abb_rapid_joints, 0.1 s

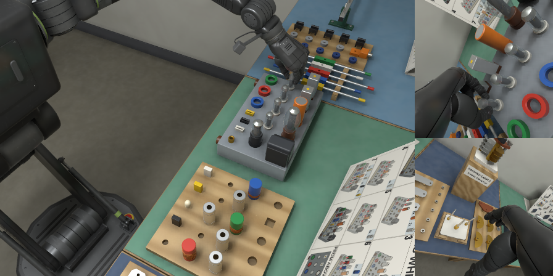R joints 115 75 -91 117 -104 84 -127, 442 -352 248, 0 0 -100, 98 -19 0, 96, tips 15 -12 123, 21 106 124, 4 106 125, -13 107 122, -28 104 102. L joints 108 76 -118 81 82 -38 -11, 525 564 84, 9 33 -94, -97 26 -1, 5, tips 15 -33 123, 18 -60 125, 6 -45 63, -10 -43 55, -22 -42 51. Torso joints 307. Base. Camera 773 -259 807, -35 54 -77, 84 54 -1
T_ROB_R: MoveAbsJ [114.8,74.8,-90.7,116.6,-104.3,83.9,-127.5], vmax, fine, tool0;
T_ROB_R: g_MoveTo 96.0;
T_ROB_R: Set_thumb [15.0,-12.0,123.1];
T_ROB_R: Set_index [21.1,105.6,124.2];
T_ROB_R: Set_middle [3.9,106.2,125.3];
T_ROB_R: Set_ring [-12.6,106.7,121.6];
T_ROB_R: Set_little [-28.2,104.4,102.2];
T_ROB_L: MoveAbsJ [108.0,76.3,-117.9,81.0,82.4,-38.4,-11.0], vmax, fine, tool0;
T_ROB_L: g_MoveTo 4.9;
T_ROB_L: Set_thumb [14.6,-32.5,123.4];
T_ROB_L: Set_index [18.1,-59.9,125.3];
T_ROB_L: Set_middle [6.2,-44.9,62.9];
T_ROB_L: Set_ring [-10.2,-43.4,55.4];
T_ROB_L: Set_little [-22.1,-42.2,50.7];
Set_torso [307.0];
Set_base [0.0,0.0,0.0];

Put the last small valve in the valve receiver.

T_ROB_L: MoveAbsJ [108.2,76.5,-117.8,81.0,82.5,-38.8,-11.3], vmax, fine, tool0;
T_ROB_L: g_MoveTo 0.0;
T_ROB_L: Set_thumb [20.6,-52.5,116.4];
T_ROB_L: Set_index [19.5,-39.8,116.2];
T_ROB_L: Set_middle [6.1,-45.0,63.0];
T_ROB_L: Set_ring [-10.3,-43.6,55.1];
T_ROB_L: Set_little [-21.6,-42.2,50.7];
